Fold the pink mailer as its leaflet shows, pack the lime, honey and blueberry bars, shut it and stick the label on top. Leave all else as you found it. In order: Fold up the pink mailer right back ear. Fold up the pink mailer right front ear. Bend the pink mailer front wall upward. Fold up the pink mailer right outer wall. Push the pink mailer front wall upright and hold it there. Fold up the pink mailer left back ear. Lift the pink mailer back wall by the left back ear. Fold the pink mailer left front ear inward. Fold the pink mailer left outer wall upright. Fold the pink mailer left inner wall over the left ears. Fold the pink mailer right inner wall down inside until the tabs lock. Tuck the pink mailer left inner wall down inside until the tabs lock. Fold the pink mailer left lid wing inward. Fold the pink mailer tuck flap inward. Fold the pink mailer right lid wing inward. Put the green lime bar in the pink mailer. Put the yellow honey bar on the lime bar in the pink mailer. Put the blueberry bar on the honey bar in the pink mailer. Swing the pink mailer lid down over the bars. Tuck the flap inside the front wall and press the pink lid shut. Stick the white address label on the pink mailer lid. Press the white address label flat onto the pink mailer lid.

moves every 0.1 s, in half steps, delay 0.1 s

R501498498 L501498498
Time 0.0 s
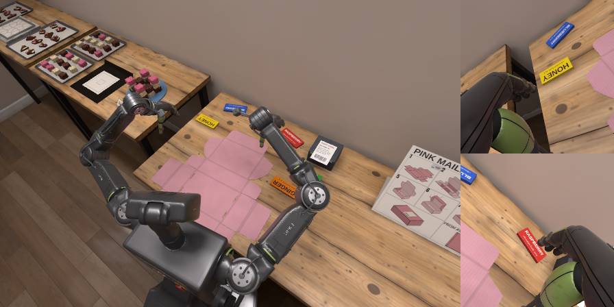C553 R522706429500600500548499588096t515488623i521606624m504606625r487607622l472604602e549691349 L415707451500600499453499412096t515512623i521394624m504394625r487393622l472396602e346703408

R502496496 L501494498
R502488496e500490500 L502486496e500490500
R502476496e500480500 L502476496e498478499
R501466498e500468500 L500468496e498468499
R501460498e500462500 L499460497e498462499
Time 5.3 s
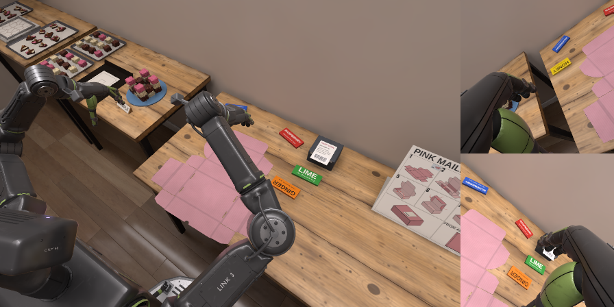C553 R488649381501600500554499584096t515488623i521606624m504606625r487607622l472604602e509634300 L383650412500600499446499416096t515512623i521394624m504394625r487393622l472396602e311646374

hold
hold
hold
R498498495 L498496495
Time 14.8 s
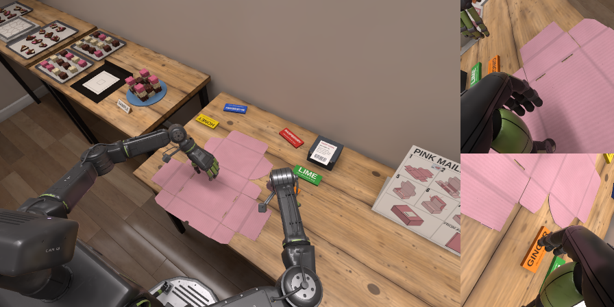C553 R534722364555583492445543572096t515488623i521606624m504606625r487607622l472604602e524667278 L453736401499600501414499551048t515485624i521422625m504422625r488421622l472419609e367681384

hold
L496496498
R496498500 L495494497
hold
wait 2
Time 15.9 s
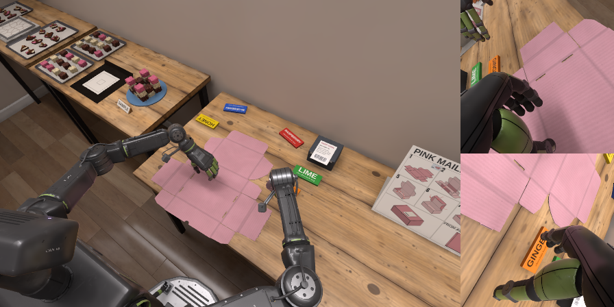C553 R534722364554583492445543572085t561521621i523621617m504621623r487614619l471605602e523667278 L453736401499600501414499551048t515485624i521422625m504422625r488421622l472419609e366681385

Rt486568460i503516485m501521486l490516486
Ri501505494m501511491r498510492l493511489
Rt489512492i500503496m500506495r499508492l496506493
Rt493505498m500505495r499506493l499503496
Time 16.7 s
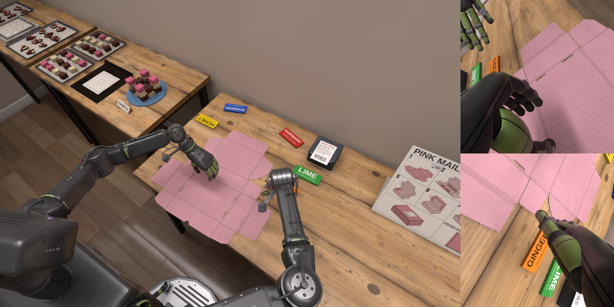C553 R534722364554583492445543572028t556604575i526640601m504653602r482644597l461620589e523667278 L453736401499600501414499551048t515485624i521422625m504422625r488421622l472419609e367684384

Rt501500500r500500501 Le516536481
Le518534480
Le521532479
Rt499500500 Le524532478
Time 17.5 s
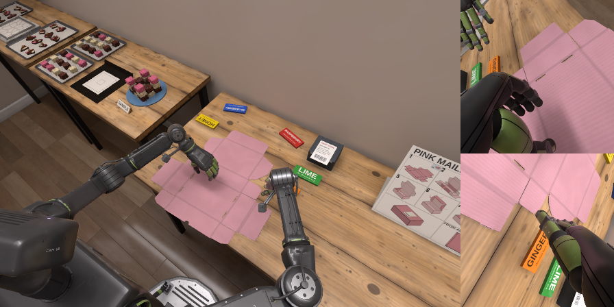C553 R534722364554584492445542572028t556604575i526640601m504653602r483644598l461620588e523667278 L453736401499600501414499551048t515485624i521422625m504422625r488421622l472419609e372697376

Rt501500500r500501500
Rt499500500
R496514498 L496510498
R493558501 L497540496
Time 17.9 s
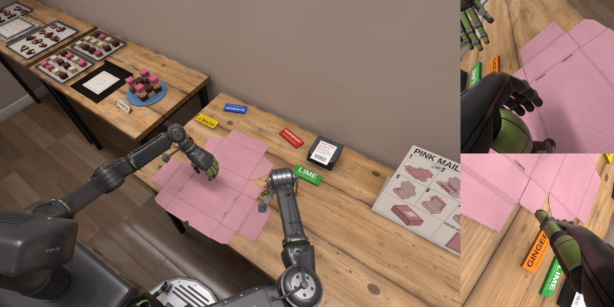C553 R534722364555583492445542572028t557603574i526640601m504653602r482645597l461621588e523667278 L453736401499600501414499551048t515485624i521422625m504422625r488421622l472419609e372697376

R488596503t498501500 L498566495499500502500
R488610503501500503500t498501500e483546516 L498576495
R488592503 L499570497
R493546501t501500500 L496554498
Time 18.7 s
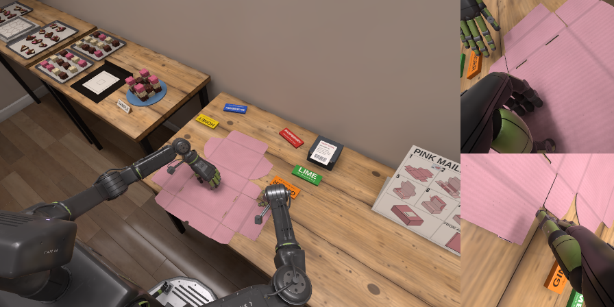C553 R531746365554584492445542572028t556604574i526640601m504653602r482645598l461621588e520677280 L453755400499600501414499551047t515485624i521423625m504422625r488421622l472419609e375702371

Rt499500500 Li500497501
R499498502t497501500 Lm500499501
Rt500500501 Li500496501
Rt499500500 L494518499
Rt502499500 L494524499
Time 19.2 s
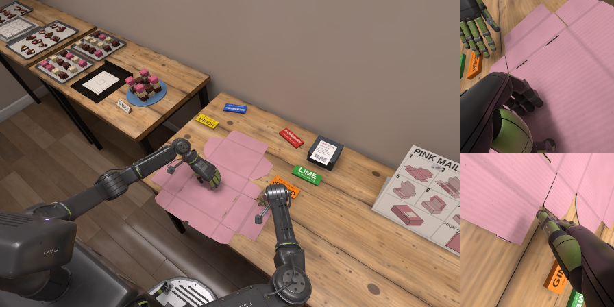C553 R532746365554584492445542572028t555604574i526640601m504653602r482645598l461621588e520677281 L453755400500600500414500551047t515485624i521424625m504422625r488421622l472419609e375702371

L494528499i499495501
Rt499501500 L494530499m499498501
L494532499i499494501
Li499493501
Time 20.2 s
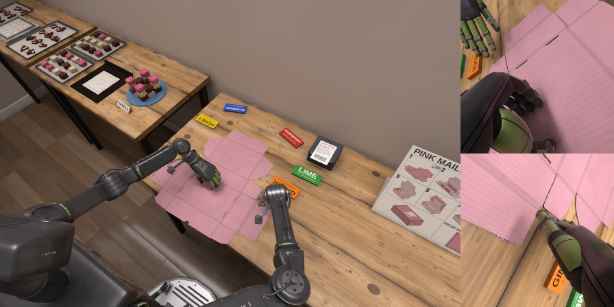C553 R531746365554584493445542572028t556604574i526640601m504653602r482645598l461621588e520678281 L453755400500600500414500551047t515485625i521424625m504422625r488421622l472419609e376702371

R501518503
R499530502 Lt499499500i498489501
R496536503
R486528511
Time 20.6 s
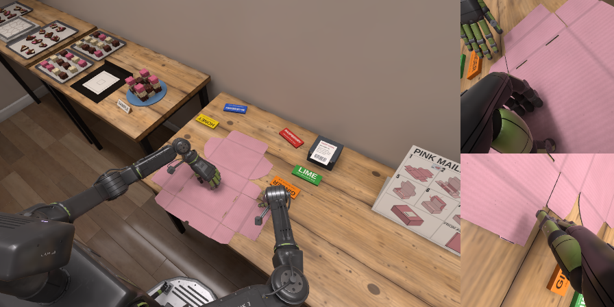C553 R531749365554584493445542572028t556604574i526640601m504653602r482645598l461621588e519679281 L453755400500600500414500551047t515485625i521424625m504422625r488421622l472419609e376702371

R473512518 Li498489501
R477510516i503503497 Li498488501
R484510510i503503496 Lt499499499m500497501
Ri503503496 Lt499499499
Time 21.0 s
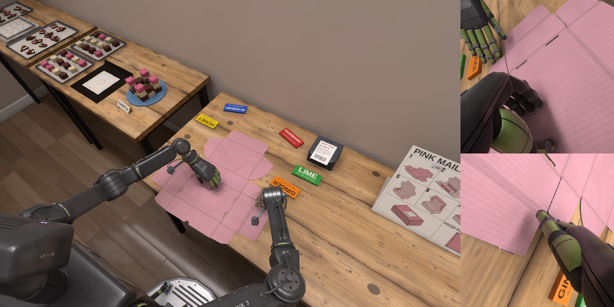C553 R528752367554584494445540573026t556604574i525641600m503649606r482645598l461621588e518681283 L453755400500600500414500551047t515485625i521424625m504422625r488421622l472419609e376702371

Rm502505495 Li499487500
R492512507496500500500i503503495m502505494 Li499486501
R496516503502500510500m502506493 Li499485500
R504522497507502523500i503505493
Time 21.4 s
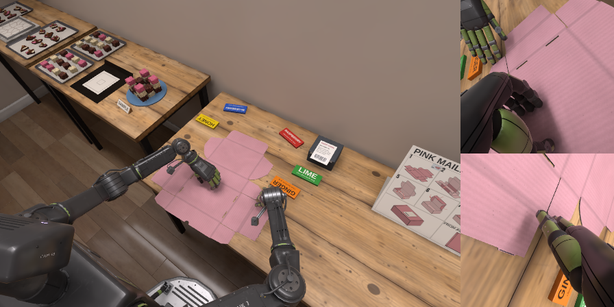C553 R528752367553585494445539574026t556604574i526641600m504649607r482645598l461621588e518681283 L453755400501600500414501551047t514484624i521424625m504421625r488421622l472419609e376702371

R504526495512504530500m502507493 Lm501498502
R504528497516504532500i502505494m503506493l500499500 Lt500500501i499485501
R500528500517502533500i501505494m502507492 Lm500498502
R499526502517500533500i501505494m502503495 Lt499500501
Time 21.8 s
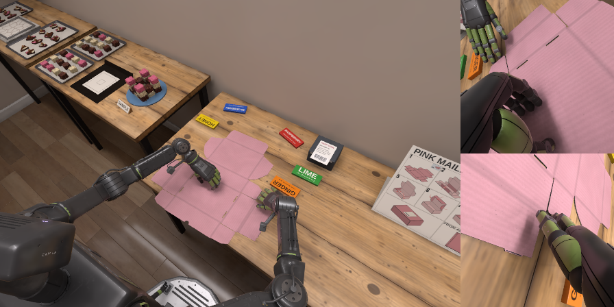C553 R529757365535594502441520578029t556604574i528643596m504652604r482645598l461621588e518686277 L453755400501600500414501551048t515484624i521421625m505421625r488421622l472419609e376702371

R496510505514500522500m502506492l499504495
R492490507m502504495 Li499488500m499498501
R491476509501498503500i500503497m501504494l499504495 Lt498501500i500488500
R489474510i500501499m501505493
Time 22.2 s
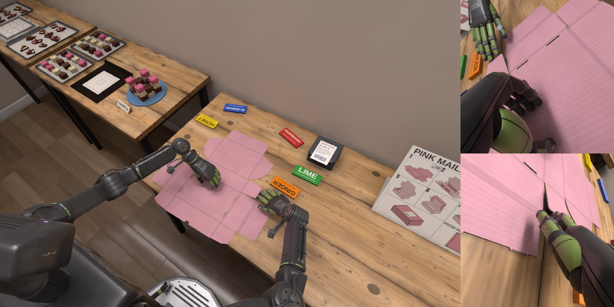C553 R529760365519598511440503580031t556604574i528646593m505655600r482645598l461620589e517690274 L453755400501600500414501551048t515484625i521421626m505421626r488421622l472419609e376702371

R486476511m500504495e508482502 Lm499498501
R488478512i499498502m500503495 Li500489500
R488480512i499497504 Lt498502500
R489484508i499496505
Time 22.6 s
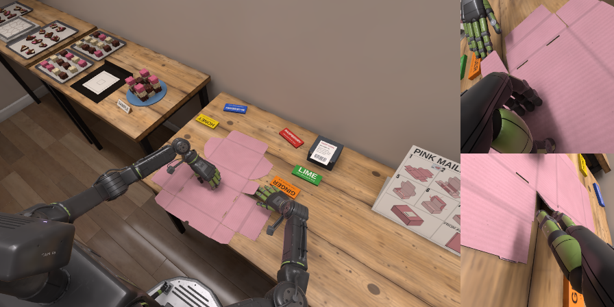C553 R527755366518598511440502580032t556604574i528647592m505656599r482645598l461620588e518687274 L453755400501600500414501551048t515484625i521421626m504421626r488421622l472419609e376702371

R493486505m500501498
R498494504m500499501 Li500489499m499498500
Li500490499
Rm500498502
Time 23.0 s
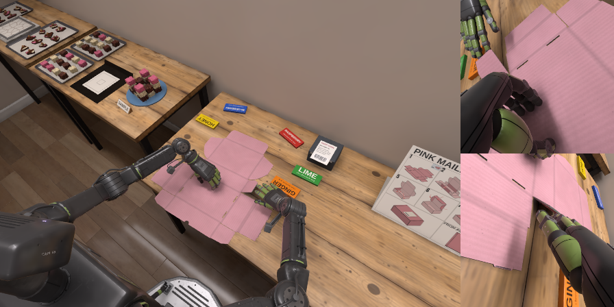C553 R526752367519598511439503579031t556604574i527643597m505657597r482645598l461620588e519686274 L453755400501600500414501551048t516484624i521421626m504421625r488421622l472419609e376702371

Rm500498502 Lm499499501
Rm500498503 Lt499498500i500497501
Lt500493499i500503500m500501500
R500500504m499500500 Lt500488498i500506500m500502500
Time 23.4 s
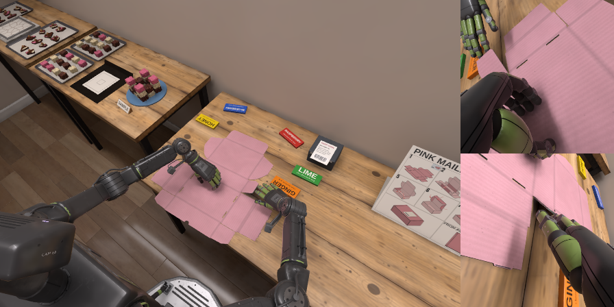C553 R526752367519598511439503579029t556604574i527643597m505653601r482645598l461620588e519686275 L453755400500600501414500551049t516485624i521419625m504421625r488421622l472419609e376702371

Rm499500500 Lt500487498i500506500m500502500
R500500504 Lt500487499
Rm500502499 Lt500493500
Lt500498501i500503501
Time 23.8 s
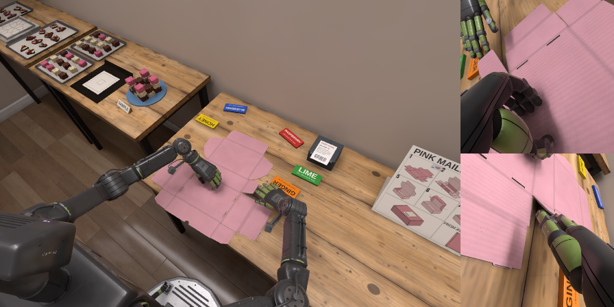C553 R526753367519598511439503579029t556604574i527643597m504652603r482645598l461620588e519686275 L454755400500600500414500551042t516479623i521421624m504424624r488421622l472419609e376702371

R503498499m500502498 Lt500501501i500502501m500499501
R515498492m500500499 Lt500502501
R525508485
R525536485 Lt499503500
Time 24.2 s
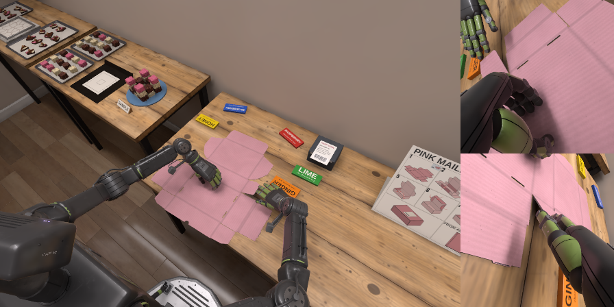C553 R528752367519598511439503579029t556604574i527643597m504654602r482645598l461620588e519686274 L454755400500600500414500551041t516479624i522422625m504424625r488421622l472419609e376702371

R517552488
R507542495 Lt499504500
R496522503500500500500 Li499500501
R481510513503500504500
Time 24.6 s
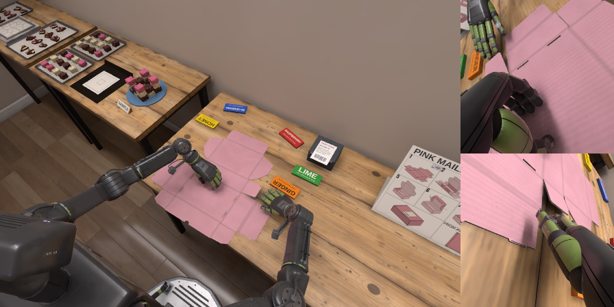C553 R532761364518598511439503579029t556604574i527643597m504653601r482645598l461621588e517690275 L454755400500600500414500551042t516480624i522422625m504424625r488421622l472419609e376702371

R474504516504500506500
R483500512m500500501
hold
hold
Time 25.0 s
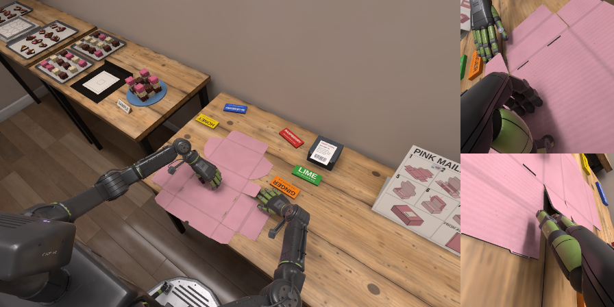C553 R528762366515598513439499579029t556604574i527643597m504654601r482645598l461621588e515692276 L454755400501600500414501551042t516480623i521422625m504424625r488421622l472419609e376702371

R487494509492500512500
R471484519484500519500
R450458536482494509500
R439436544482488496500
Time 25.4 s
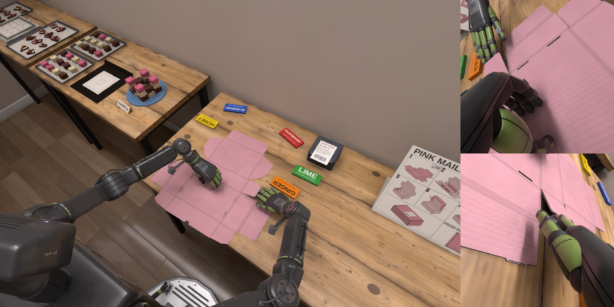C553 R525761368508599507439499580029t556604574i527643597m504653602r482645598l461621588e514691281 L454755400501600500414501551042t515480623i521423625m504424625r488421622l472419609e376702371

R438436546486484489500e496454549
R442456541490482484500m500499500 L487534500
R441486540494486486500m501500500
R443512539497492488500m502501498
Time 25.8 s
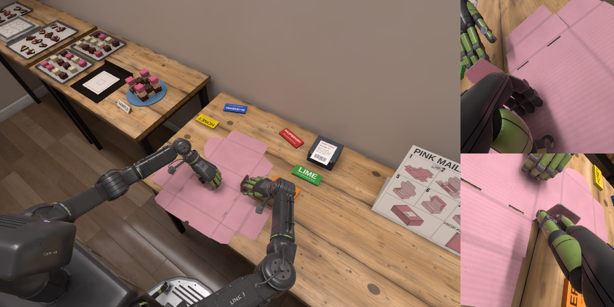C553 R513749376515599498432512572028t556604574i527643597m503651605r482645598l461621588e512683291 L454755400501600500414501551042t516480623i521423625m504424625r488421622l472419609e376702371

R454536536502494492500m502503496
R469544527503494495500m502503496
R497508501496502503500
R523458476489510510500
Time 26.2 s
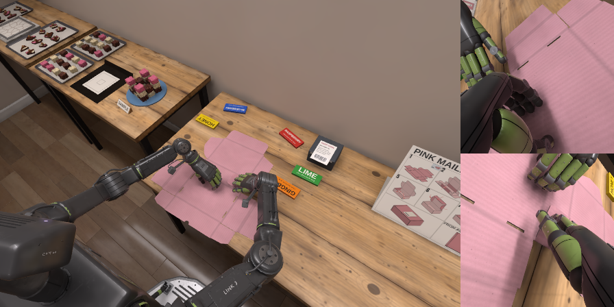C553 R504755384522598498429517568029t556604574i527643597m505653602r482645598l460621588e505685299 L454755400501600500414501551042t516480623i521422625m504424625r488421622l472419609e376702371

R548448461484516510500
R552466452482520509500m499500501
R543476430487522505500m499499501e550480438
R523480407495520497500e567482399
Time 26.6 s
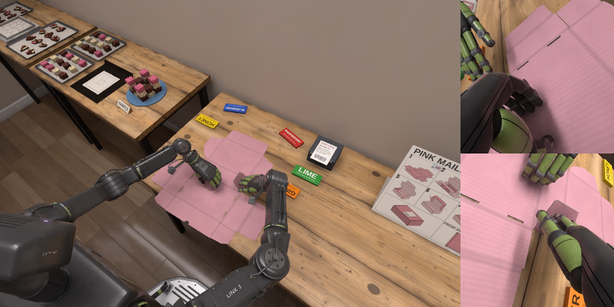C553 R512747376514598486436520574030t556604574i527643597m505655600r482645598l460621588e510681295 L454755400501600500414501551042t516480623i521422625m504424625r488421622l472419609e376702371

R507482394498510490500e561480387
R496484398500500482500
R486486404501496479500
R476490406501496479500
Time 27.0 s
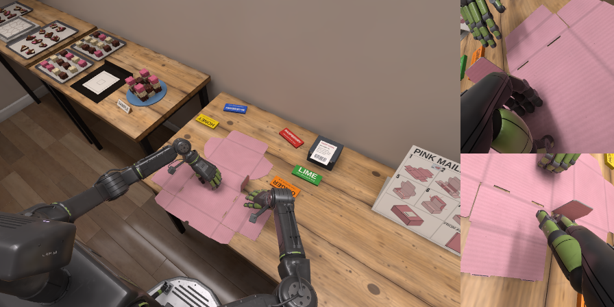C553 R515743354520597483444525579029t556604574i527643597m505653602r482645598l460621588e523677272 L454755400501600500414501551042t515480623i521423625m504424625r488421622l472419609e376702371

R466496408501494479500
R457500410500494478500
R451502412499494479500
R451506417501494480500
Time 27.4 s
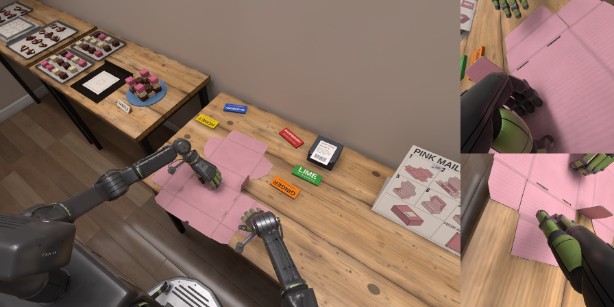C553 R509742334537592486447533578029t556604574i527643597m505653601r482645598l460621588e527673254 L454755400501600500414501551042t515480623i521423625m504424625r488421622l472419609e376702371

R457528428501496479500
R462548446501496479500
R475550473500496487500
R488542497e497516512 L487536500
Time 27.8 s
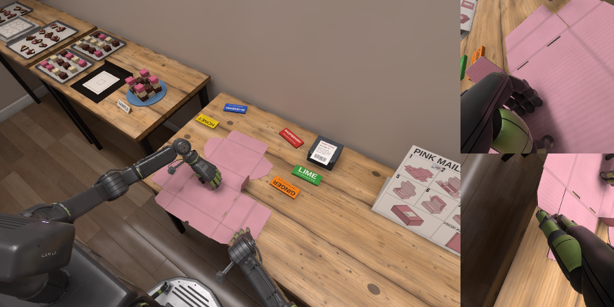C553 R501747318551585489450540577029t556604574i527643597m505653601r482645598l460621588e526676245 L454755400501600500414501551042t515480623i521423625m504424625r488421622l472419609e376702371

R484524515
R473508520m500499502
R478506514i501499501
Ri502501500m503502498
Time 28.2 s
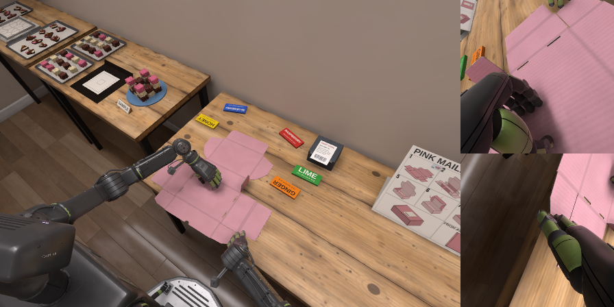C553 R497752318553584491450540577027t556604574i525641599m502651604r483645598l460621588e525679247 L454755400501600500414501551042t515481623i521423625m504424625r488421622l472419609e376702371

Ri503502498 L488538503
R494506508i504504496m505504496
Ri504505494m505505495
R495508506494500499500i505505495m506507493
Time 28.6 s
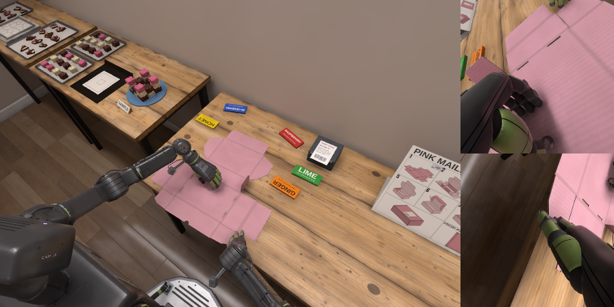C553 R496752319552585491450539577025t556604574i525640601m502649607r483645598l460621588e525679248 L454755400501600500414501551042t515481623i521423625m504423625r488421622l472419609e376702371

R499516502501500512500i505505494m506506494
R503524499510502525500
R501528498517502530500i505508489
R500530500518502531500i504506492m505505494
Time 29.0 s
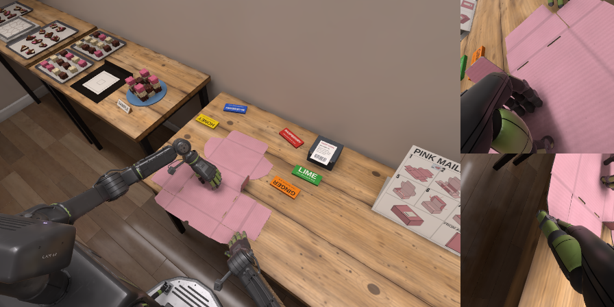C553 R497755318542591496448527581027t556604574i527641601m504651605r483645598l460621588e525678242 L454755400501600500414501551043t515481623i521423625m504423625r488421622l472419609e376702371

R497530501517500533500i503506492m505505494
R496524503517498530500i503505493m504504494
R502504505512500517500i500502496m501504494
R499486506i498500500m500502497l500499500
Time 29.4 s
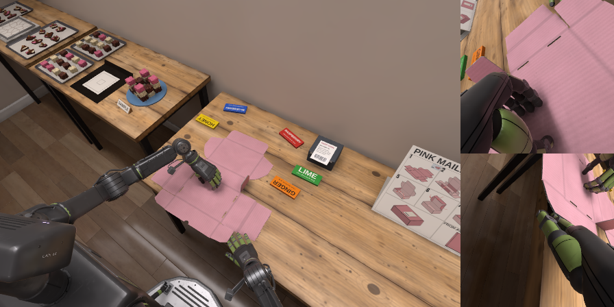C553 R496761317520598509445504583031t556604574i530645596m509655601r483645598l460621588e524676234 L454755400501600500414501551043t515481623i521423625m504423625r488421622l472419609e376702371

R497478505i497497503m498499501
R495476506i498500500m497498502
R494476508i499500500m497501497l499504495
R494478508i499500500m497504494
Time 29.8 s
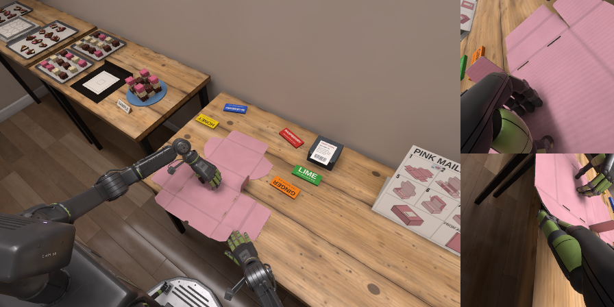C553 R496757318520598509445503584026t556604574i527641601m506650606r483645598l461618591e524674233 L454755400501600500414501551043t515481623i521423625m504423625r488421622l472419609e376702371

R492480507i500502497m498504495
R492484507i500503496
R495490506i500503496m499504495
Rm499504494
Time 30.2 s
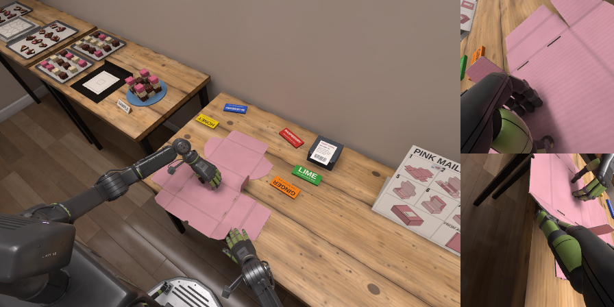C553 R494753319520598510445503584026t556604574i526640601m504651606r483645598l460621588e525673233 L454755400501600500414501551043t515481623i521423625m504423625r488421622l472419609e376702371

Rm499504493
R500500504i501503496m500504493
Rm500504493
Rm500504492
R499500506m500504491
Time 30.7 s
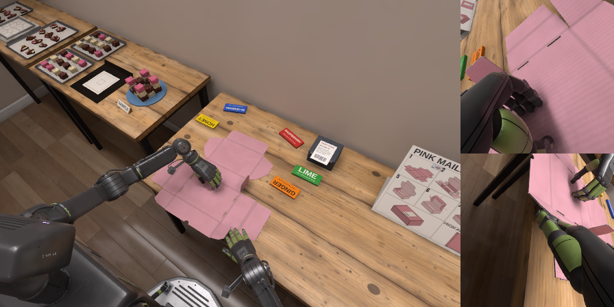C553 R494753319520598510445503584027t556604574i526640601m504651605r483645598l460621588e525673233 L454755400501600500414501551043t515481623i521423625m504423625r488421622l472419609e376702371

Rm500504492
Rm500503493
hold
Rm500502497
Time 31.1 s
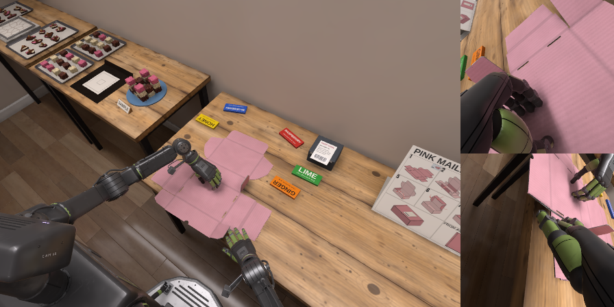C553 R494753319520598510445503584029t556604574i527641601m504655597r483645598l460621588e525673233 L454755400501600500414501551043t515481623i521423625m504423625r488421622l472419609e376702371

Rm501502499
R507498499
R518496491m501501500
R526512488m500501501
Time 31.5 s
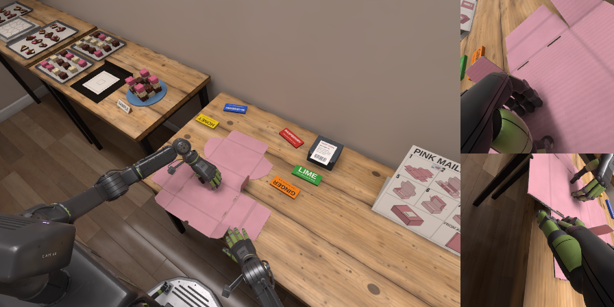C553 R495753319520598510445503584029t556604574i527641601m504656596r483645598l460621588e525673233 L454755400501600500414501551043t515481623i521423625m504423625r488421622l472419609e376702371

R523542489m500498504
R517552493
R507538499m500497505
R495522506501500503500
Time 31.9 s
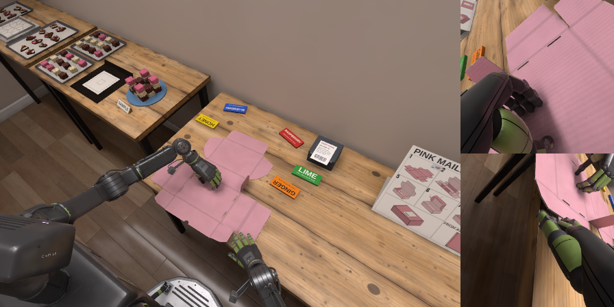C553 R499759316520598510445503584029t556604574i527641601m505655599r482645598l460621588e524673231 L454755400501600500414501551043t515481623i521423625m504423625r488421622l472419609e376702371

R479510516504500506500
R477506516504500506500i500502497l500499500
R486502511
R497500505
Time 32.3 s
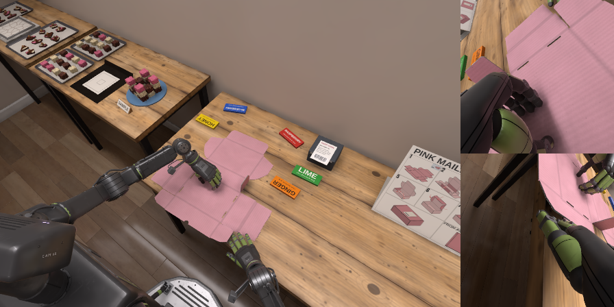C553 R496762318516598512445499583028t556604574i527641600m505654602r483645598l460621588e524676233 L454755400501600500414501551043t515481623i521423625m504423625r488421622l472419609e376702371

Ri500503496l499504495
hold
Ri501504495
hold
R501500503i501503496
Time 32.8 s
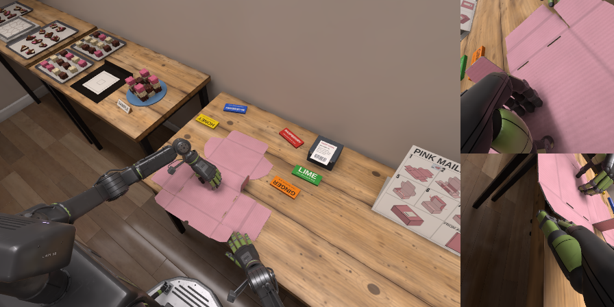C553 R496763318516598512445499584028t556604574i526641600m505654602r483645598l460620588e524677233 L454755400501600500414501551043t515481623i521423625m504423625r488421622l472419609e376702371

hold
Ri500503496
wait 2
R488494512492500512500
R472484522483498521500i500502497e512486539
R454458536481494511500i500503496
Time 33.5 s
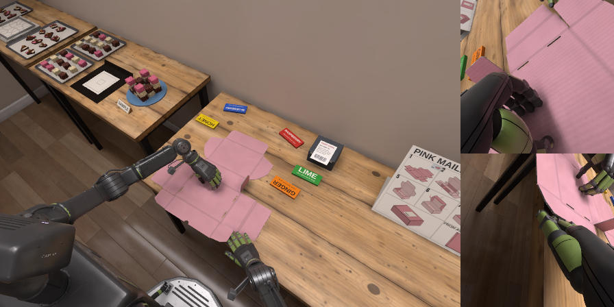C553 R494762319511599508445499584029t556604574i527642599m505653602r483645598l460621588e524676235 L454755400501600500414501551043t515481623i521423625m504423625r488421622l472419609e376702371

R442436543481490498500i500502497
R436440540485490490500i501503496
R438458537489492486500
R438486537492494485500i500500499
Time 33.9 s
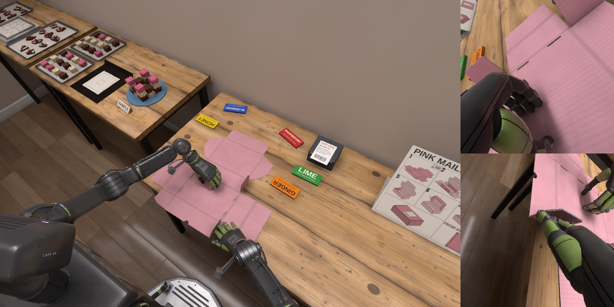C553 R482750327512599497441510580028t556604574i527642599m503652604r483645598l460621588e526675247 L454755400501600500414501551043t515481623i521423625m504423625r488421622l472419609e376702371

R440510538495494487500m501502497
R453536533500494491500
R471546524502494496500i500500499m502502497l500502497
R495510497501498507500i501504495m501501499e503496495
